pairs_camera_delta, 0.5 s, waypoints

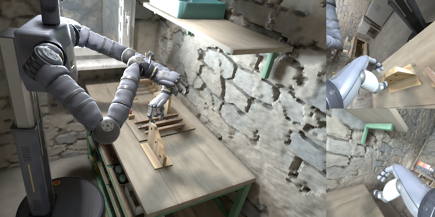R 74 -70 1111, 46 69 56, 85 -15 -51, 33, tips 15 23 124, 23 71 126, 6 71 125, -10 40 66, -21 39 60. L -32 55 1307, 5 96 27, 80 -20 56, 33, tips 15 -23 125, 24 -71 126, 6 -70 125, -10 -40 66, -21 -39 60. Base. Camera 907, 12 -85 -51

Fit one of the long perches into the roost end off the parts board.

R: position x=+0 y=+0 z=+1 rotation rx=-0.1 ry=+0.0 rz=+0.0 grip=-1 thumb thumb_x=+0 thumb_y=+0 thumb_z=+0 index index_x=+0 index_y=+0 index_z=+0 middle middle_x=+0 middle_y=+0 middle_z=+0 ring ring_x=+0 ring_y=+0 ring_z=+0 little little_x=+0 little_y=+0 little_z=+0 | L: position x=-6 y=-65 z=+66 rotation rx=-3.3 ry=-26.7 rz=-19.6 grip=-1 thumb thumb_x=+0 thumb_y=+0 thumb_z=+0 index index_x=+0 index_y=+1 index_z=+0 middle middle_x=+0 middle_y=+0 middle_z=+0 little little_x=+0 little_y=+0 little_z=+0
